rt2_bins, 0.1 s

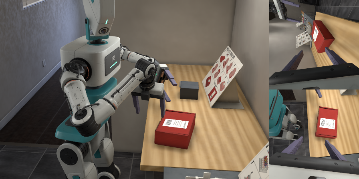R 381 -175 188, 1 40 -92, 100 -1 0, 100. L 407 174 147, 58 -75 -32, -30 17 -94, 100. Base. Camera 685 -1436 830, -26 89 -38, 96 29 1

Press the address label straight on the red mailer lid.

0 127 124 129 128 128 128 55 128 128 128 128 128 128 56 128 128 128
